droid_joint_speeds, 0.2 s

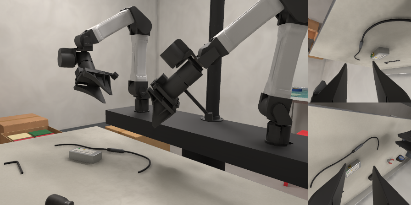R joints -10 -2 121 59 45 -12, 294 -223 955, 15 70 -70, -12 72 69, 46. L joints 44 -9 139 4 79 0, 288 35 909, 38 -62 -68, 78 62 -13, 44. Camera 844 609 1100, -68 -72 -16, -73 69 1

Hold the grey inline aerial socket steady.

[0.29, 0.14, -0.15, -0.09, 0.16, -1.12, 0.43, 0.09, 0.55, -0.26, -0.23, 0.04, -0.14, 0.45]
